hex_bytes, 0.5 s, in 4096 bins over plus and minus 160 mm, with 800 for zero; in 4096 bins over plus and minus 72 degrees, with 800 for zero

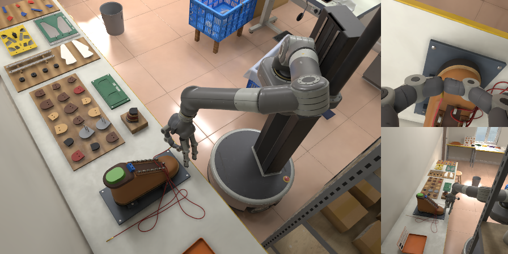R -23 1032 610, -26 95 -19, 77 9 -63, 0, tips 0 -13 158, 30 100 173, 0 7 160, -30 100 174. Base. Camera 1128, 4 82 57, 100 -5 0

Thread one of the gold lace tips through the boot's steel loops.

6359A98DD7FB88AB79FFF800800800800800800800800800800800800800800800
